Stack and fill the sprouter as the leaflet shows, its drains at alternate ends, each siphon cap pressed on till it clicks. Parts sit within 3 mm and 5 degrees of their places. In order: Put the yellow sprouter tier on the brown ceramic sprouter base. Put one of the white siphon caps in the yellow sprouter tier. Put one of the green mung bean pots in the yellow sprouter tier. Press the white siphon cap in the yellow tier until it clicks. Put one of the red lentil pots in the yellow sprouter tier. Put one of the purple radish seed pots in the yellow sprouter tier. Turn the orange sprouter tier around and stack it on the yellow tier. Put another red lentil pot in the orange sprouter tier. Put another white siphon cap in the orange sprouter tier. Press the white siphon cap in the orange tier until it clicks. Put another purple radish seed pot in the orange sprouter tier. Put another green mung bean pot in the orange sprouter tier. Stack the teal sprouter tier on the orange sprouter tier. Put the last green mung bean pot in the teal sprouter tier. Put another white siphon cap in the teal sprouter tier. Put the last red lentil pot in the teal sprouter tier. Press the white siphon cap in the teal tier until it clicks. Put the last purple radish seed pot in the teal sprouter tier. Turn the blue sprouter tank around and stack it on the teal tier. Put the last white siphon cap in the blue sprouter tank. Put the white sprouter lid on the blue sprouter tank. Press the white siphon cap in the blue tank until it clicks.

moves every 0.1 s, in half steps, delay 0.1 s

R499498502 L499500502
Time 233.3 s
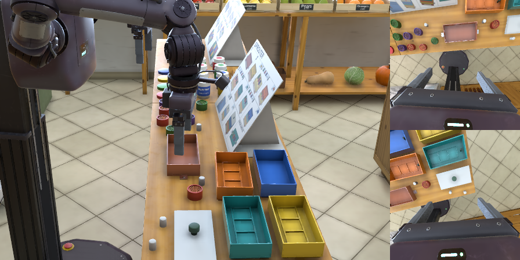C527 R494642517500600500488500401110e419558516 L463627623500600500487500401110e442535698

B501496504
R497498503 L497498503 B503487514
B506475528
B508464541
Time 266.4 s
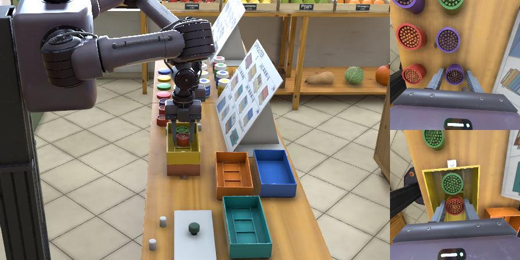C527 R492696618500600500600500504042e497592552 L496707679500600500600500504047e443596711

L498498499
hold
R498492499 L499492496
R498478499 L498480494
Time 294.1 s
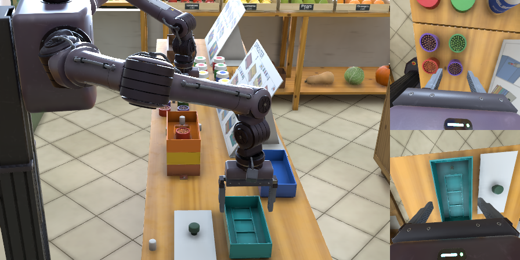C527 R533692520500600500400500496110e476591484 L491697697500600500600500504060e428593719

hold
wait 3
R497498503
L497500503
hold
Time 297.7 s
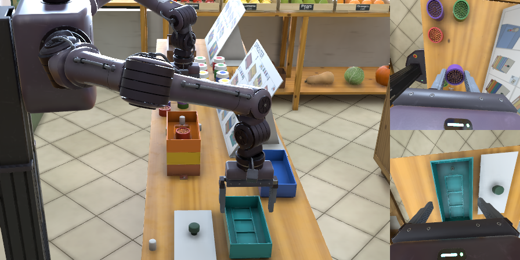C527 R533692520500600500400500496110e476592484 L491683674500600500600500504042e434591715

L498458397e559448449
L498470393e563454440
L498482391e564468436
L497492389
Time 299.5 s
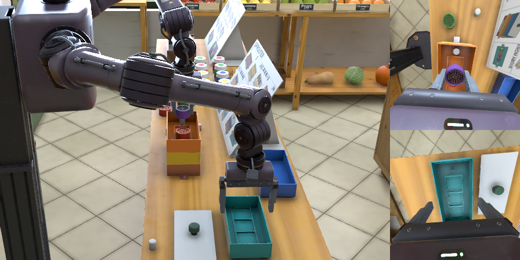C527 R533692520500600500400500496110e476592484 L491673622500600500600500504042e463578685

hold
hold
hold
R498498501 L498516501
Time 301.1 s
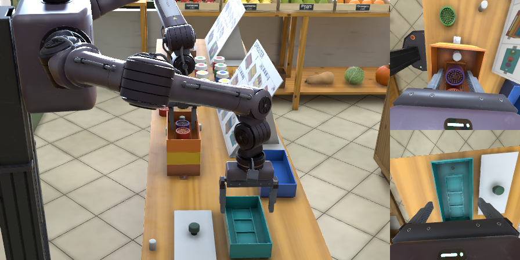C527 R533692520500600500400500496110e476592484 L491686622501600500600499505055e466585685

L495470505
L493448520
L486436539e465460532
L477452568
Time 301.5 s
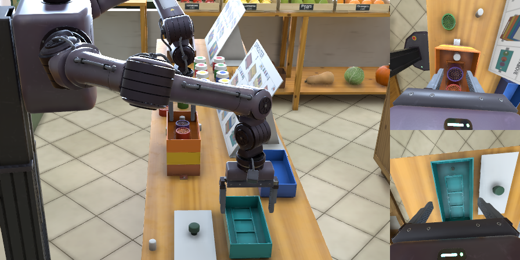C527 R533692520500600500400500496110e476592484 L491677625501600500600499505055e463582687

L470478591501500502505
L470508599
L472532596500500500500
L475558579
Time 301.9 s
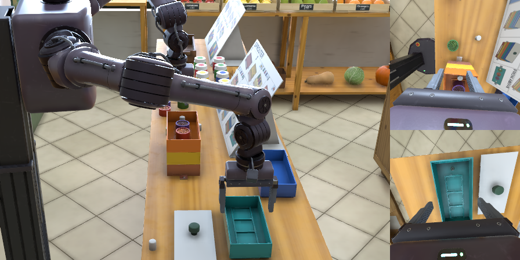C527 R533692520500600500400500496110e476592484 L485675644500600500600500505055e450579701

L480576559
L489580536e499534511
L494570516
L497546505
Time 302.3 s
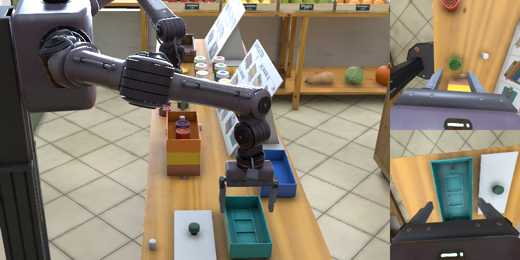C527 R533692520500600500400500496110e476592484 L482691655500600500600500505060e444587709

L496526501
L496512501
L498506501e504514499
Le501512502
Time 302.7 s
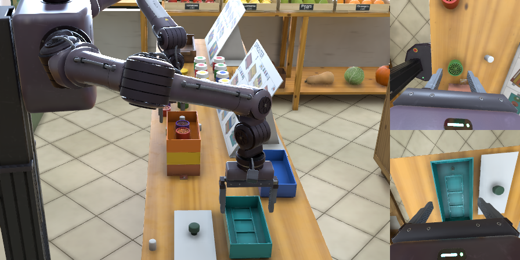C527 R533692520500600500400500496110e476592484 L481697656500600500600500505060e445590709

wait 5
L498500501
hold
hold
hold
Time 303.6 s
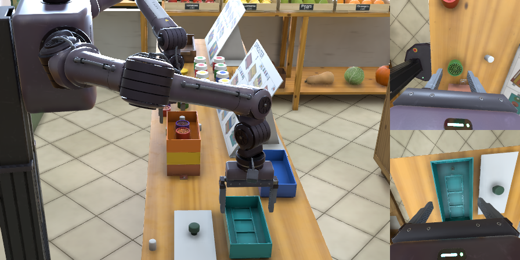C527 R533692520500600500400500496110e476592484 L482697655500600500600500505060e445592709

L498520501
L498540501
L498546501
L500538500500500500472
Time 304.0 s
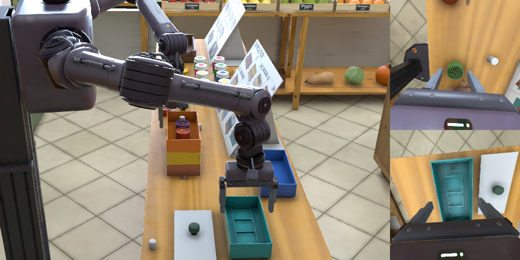C527 R533692520500600500400500496110e476592484 L482703655500600500600500505060e446594709

L498522501e507522496
hold
hold
hold
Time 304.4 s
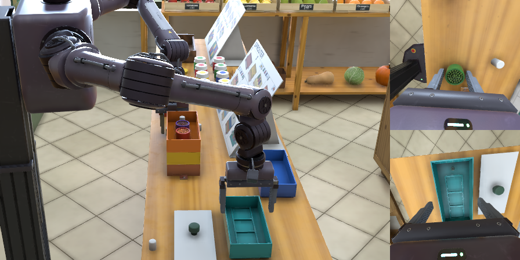C527 R533692520500600500400500496110e476592484 L482707655500600500600500505046e448598708

hold
L498496501
L498484501
L498464501
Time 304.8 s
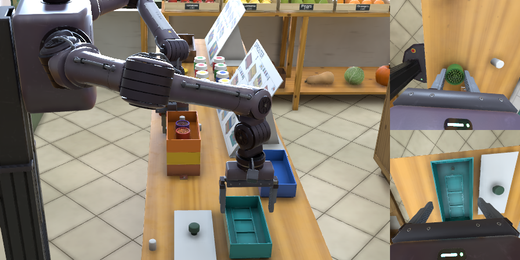C527 R533692520500600500400500496110e476592484 L482706655500600500600500505042e448598708

L498432501
L498404501
L498390499
L497388490e485446498
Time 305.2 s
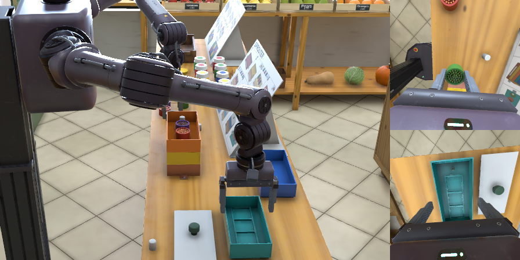C527 R533692520500600500400500496110e476592484 L482690655501600500600499505042e444591710

L503398466e508430475
L510414437e532420450
L514450412e556436429
L517484392e573466417
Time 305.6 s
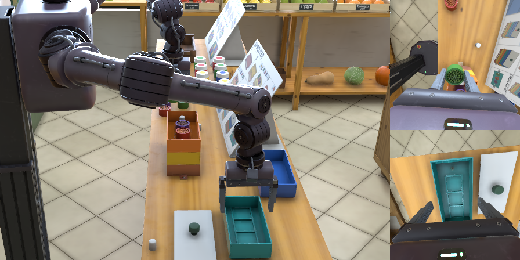C527 R533692520500600500400500496110e476592484 L483669646501600500600499505042e444577706

L519502385
L519508385
L518512388
L516512390
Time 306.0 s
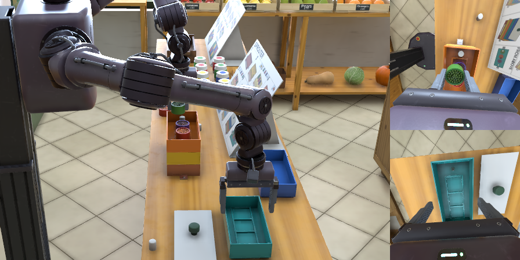C527 R534692520500600500400500496110e476592484 L488670620500600501600500505042e460573686

L515510399
L510506414
L506504445
L502502470
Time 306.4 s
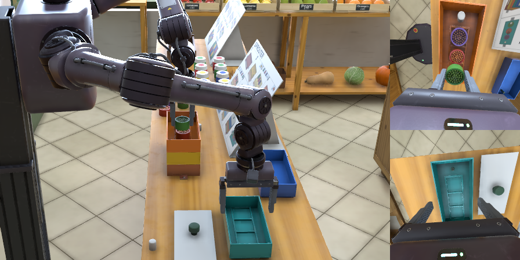C527 R533692520500600500400500496110e476592484 L492672599500600501600500505042e470576666

L501500487
L501500496
hold
hold
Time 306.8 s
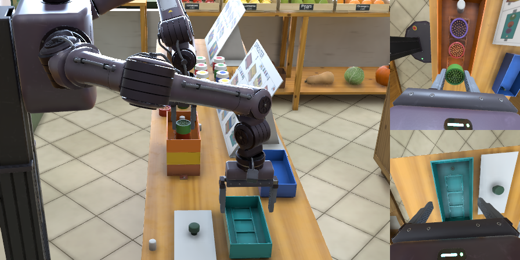C527 R533692520500600500400500496110e476592484 L493673596500600500600500505042e472576662

L496498501
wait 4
L497498503
hold
hold
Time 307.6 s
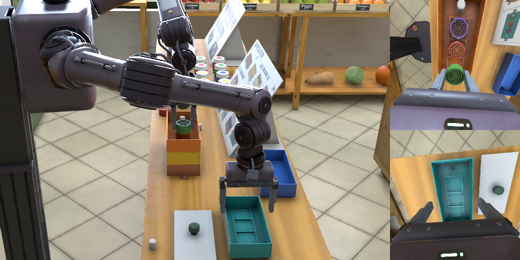C527 R533692520500600500400500496110e476592484 L492673596500600500600500505042e472576662

R496510501 L499516502
R496524501 L499536502
R498540501e513524509 L498548501e509522487
R499546502e512534507 L498550501
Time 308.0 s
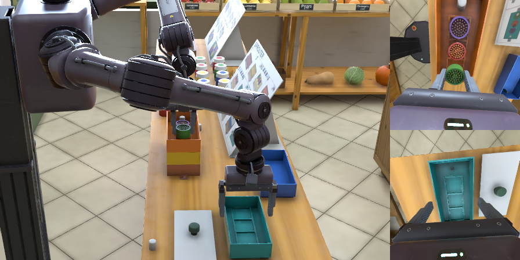C527 R533696520500600500400500496110e476593485 L492678596500600500600500505042e472578662

R496540501e513522511 L499538502
R498524501500500500478e511510510 L497524503499500498513
R499508502 L496510501
R497500503
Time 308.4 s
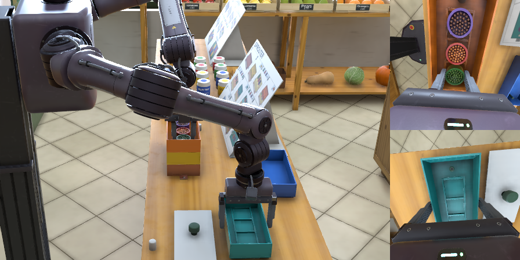C527 R533704520500600500400500496110e478597486 L492686596500600500600500505042e474582660

hold
hold
hold
R498496501 L497496503
R497484505 L497484503
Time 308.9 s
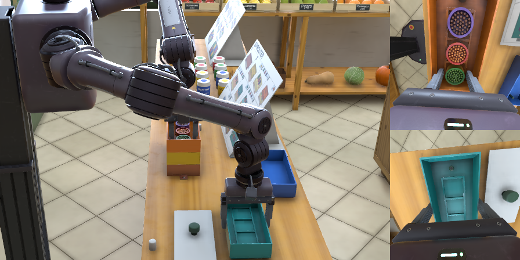C527 R533704520500600500400500496099e478597486 L492686596501600500600499505055e474582660

R493466512 L499466502
R483448538 L498436507
R474436565 L495414520
R470426580 L495424553500498500500
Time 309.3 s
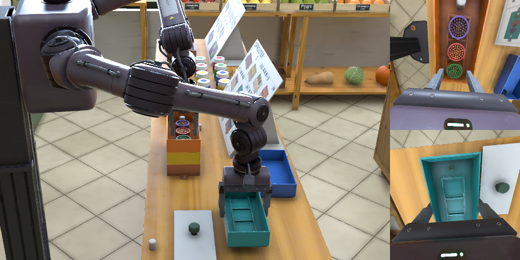C527 R531696525500600500400500496099e477595485 L493675597501600500600499505055e472578662

R469424585 L496448586501496502505
R467426587e520468530 L497482604501494502500
R468428589e523452539 L496512611500494500500
R466436590500500500500e525450547 L494526611500494500500
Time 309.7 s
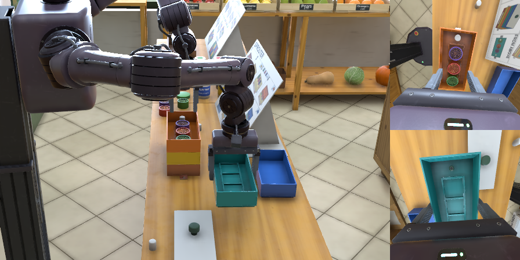C527 R525680544500600500400500496099e480589489 L492667616500600500600500508060e465572677

R462444593e525448555 L494528611500494500500
R462454599e527454563 L494528611500494500500
R461466603e529458577 L494526611500494500500
R458478608e529462585 L496526611502494499500
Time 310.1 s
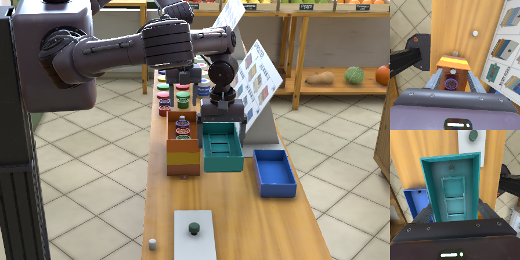C527 R517669565500600500400500496099e485578500 L491673640500600499599500512060e454575696

R458488608e529476587 L496526611502494499500
R460494608 L496526611500494500500
R462498605 L496528611500496500500
R464498597 L498526610502496499500
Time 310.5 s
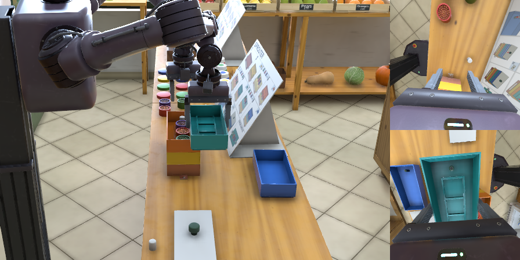C527 R509666589500600500400500496099e491572519 L491680665500600499599500517060e441580709

R469498579 L496526609502494499500e453536533
R478498551 L495526607502494499500
R486498526 L495526607500494500500
R494498510 L497524606502494499500e469530516
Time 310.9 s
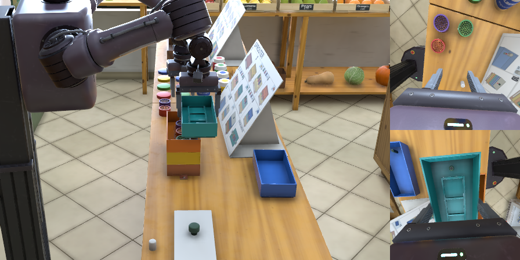C527 R503667605500600500400500496099e494573534 L490686690500600499598500520060e429587717

R497498503 L496526602502494499500e478530512
R498498501 L495528590502494499500
L497530573
L497526542e504518501
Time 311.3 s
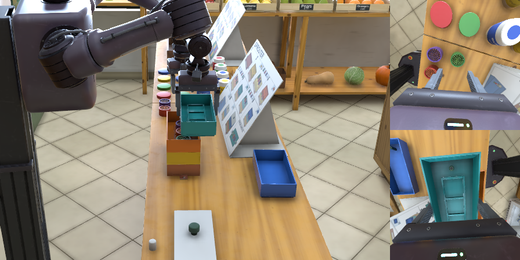C527 R503666606500600500400500496099e494573536 L489693711500600500597500525060e422592720

L499518513e506518500
L498510501500498500500
L498506499
hold
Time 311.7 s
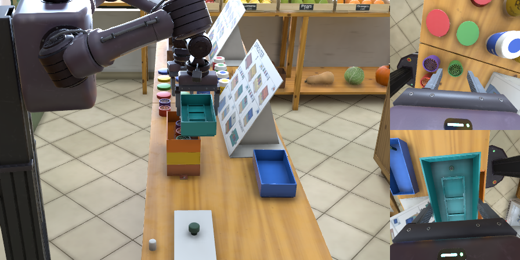C527 R503667606500600500400500496099e494573536 L489697715500600500597500525060e422595721

R498498499
hold
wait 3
L499496496
R498498494 L500496492
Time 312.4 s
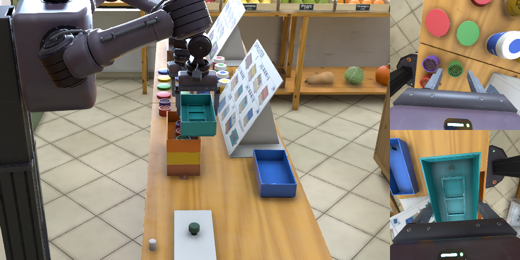C527 R503667606500600500400500496099e494573536 L489697716500600500597500525060e422596721

hold
hold
hold
hold
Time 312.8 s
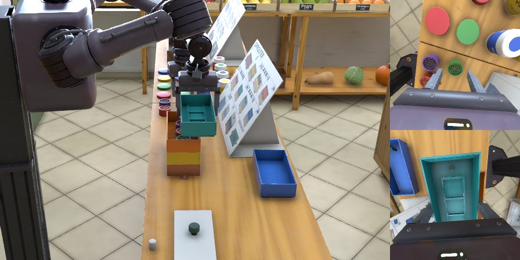C527 R503667606500600500400500496099e494573536 L490697715500600500597500525060e423596720

R482500509 L498520499
R464504522 L499540498
R450512532 L499546498
R447518535 L499536496500500500472
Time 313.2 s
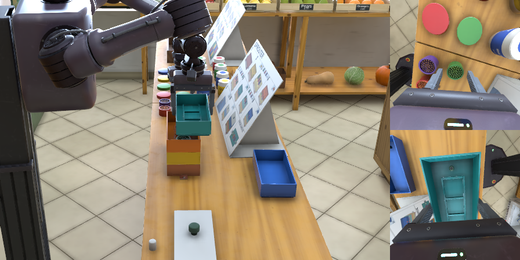C527 R498667609500600500400500496099e494574538 L490703715500600500597500525060e424597720

R464522520 L497520497
R485524506
R495522497
R499516496500500500511
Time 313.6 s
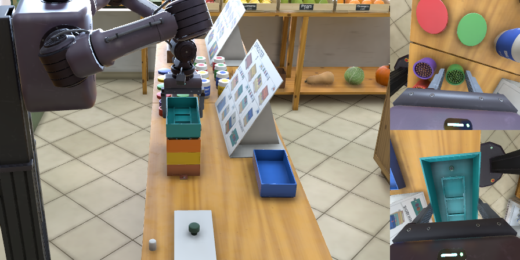C527 R492673614500600500400500496099e495577544 L490707715500600500597500526044e426599720

R499508498
hold
hold
hold
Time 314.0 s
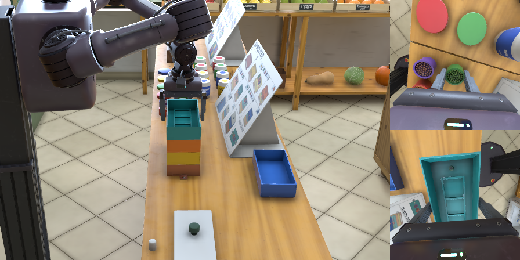C527 R492675614500600500400500496110e495578545 L490707715500600500597500526042e426599720

hold
L497494497
L498482494
L498468486501502498500
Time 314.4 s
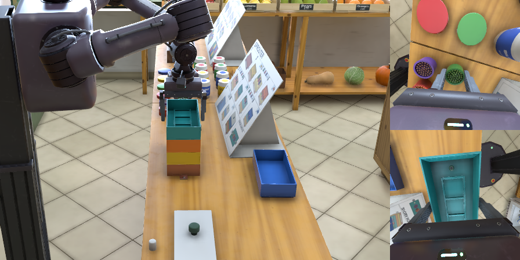C527 R492675614500600500400500496110e495578545 L490706714500600500597500526042e426599720

L497450459502504499500
R497496497 L499436432500504500500
R499482496 L501428417500506500500
R498464492 L499426411501506502500
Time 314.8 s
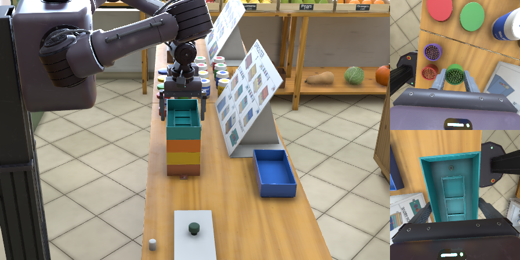C527 R492674614500600500400500496110e495578545 L490695704501600500597499523042e424596720

R497440480e482450478 L498426407501506502500e526468487
R494424460500502500500e472432458 L498428407498506501500
R487442427500504500500e477454429 L498430405498508501500
R481476397500506500460e485486405 L499434403500508500500e542452472
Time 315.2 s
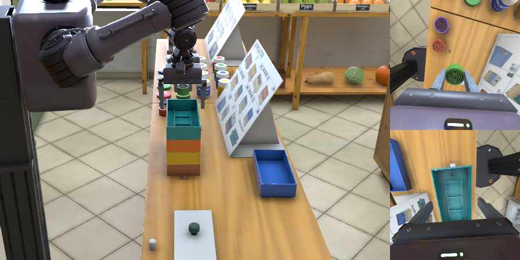C527 R491661608500600500400500497110e491568539 L490679685501600500598499518042e427590718

R482502385500506500460e484506394 L500438399500506500500e547436461
R484516384500506500460e481516395 L501440396501506502500e548440456
R482524387500506500500e475522397 L500448397501508502500e548442448
R481528389498506501500e467528399 L500454397498508501500e549444444
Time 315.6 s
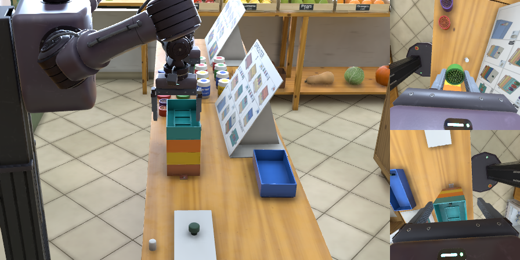C527 R488662583501600501400501501102e487568516 L491666662500600501599500513042e436578711

R480532392498506501460e459536401 L497462393498508501500e551458441
R480536394500506500460e449542400 L498470391500508500500
R482542393500506500463 L499488403500506500500
R484544393498506501500 L500504421498506501500
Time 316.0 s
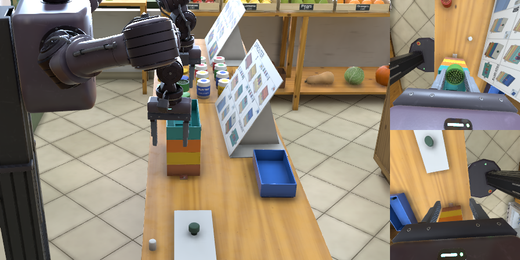C527 R484670559500600501400500506070e478575492 L491658639500600501600500507042e447568698

R483548397498506501500 L498514455
R482548401500506500500 L498516486
R481550404500506500500 L496512501499500498500
R483552403498506499500 L497508503
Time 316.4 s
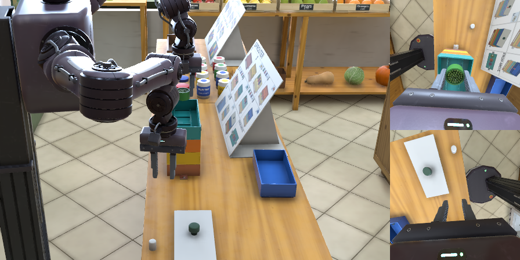C527 R480681536500600501401500510033e458592472 L491661630500600500600500505042e454568691

R484554401498506499500e380568468 Le504504499
R484552401498506501500e390534482
R485548405498506501500e407506492
R490540422498504499500e435490497
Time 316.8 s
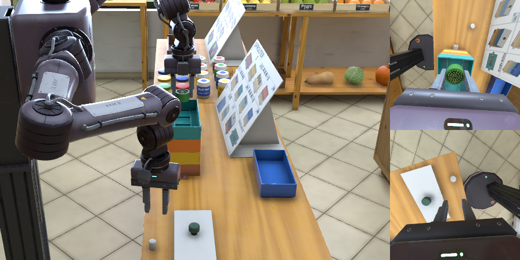C527 R477693514499600501401499515033e431607463 L491662630500600500600500505042e455569691

R493526450e467486499
R495512474499502498500e484488500
R497504488e492494500
R497502495e500494500
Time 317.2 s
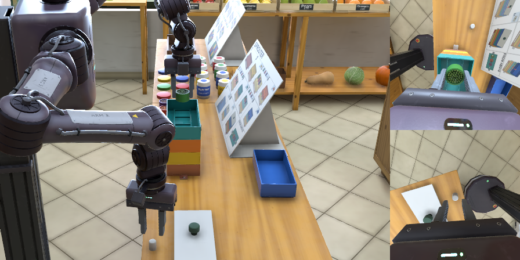C527 R476698504500600500401500516033e420605463 L491662630500600500600500505042e455569691

R498500499
hold
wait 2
L497500503
R497498505 L495500505
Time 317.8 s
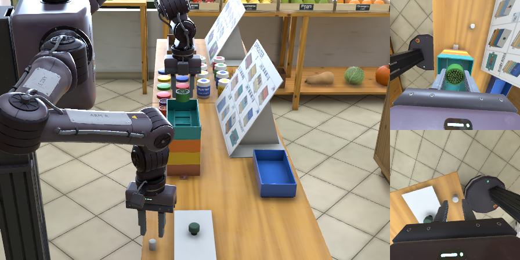C527 R476698504500600500401500516033e420604463 L491662630500600500600500505042e455569691

R498498507 L496500507
R497498505 L497500505
hold
hold
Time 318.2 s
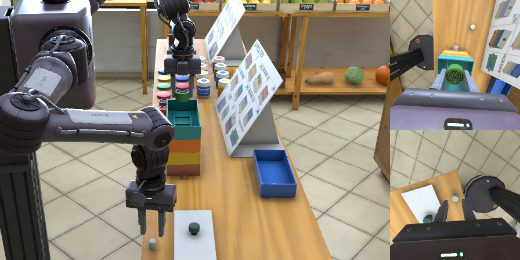C527 R476698505500600500401500516033e420604463 L491663631500600500600500505042e454569691

R498502501 L498502501
R498520501 L498516501
R496540501 L498534501
R498544501 L498546501
